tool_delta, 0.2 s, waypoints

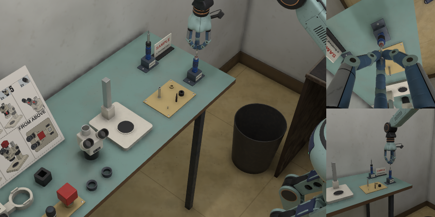R 168 1184 1482, -1 100 0, -5 0 -100, 2, tips 0 -8 147, 10 6 147, -6 4 146. Camera 2156, 2 72 69, 100 -3 0

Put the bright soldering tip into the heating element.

R500500506500500500498t500507497i492494495m506497497
